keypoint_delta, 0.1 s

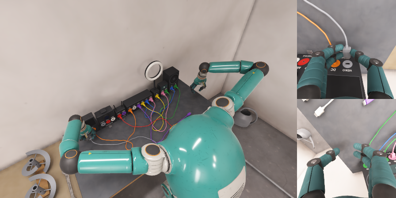R 331 850 895, -2 99 13, -99 0 -16, 34, tips 0 -26 146, 12 25 146, -12 25 147. L -455 925 550, -1 99 13, -85 5 -52, 15, tips 0 17 144, 12 -15 146, -12 -15 146. Base. Camera 994, -4 72 69, 100 6 0

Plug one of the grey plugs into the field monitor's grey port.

R500500500504500501495500499t500500500i500499501m500500500 L487503511517499509494500494t500479490i500517493m500518492 B500500500
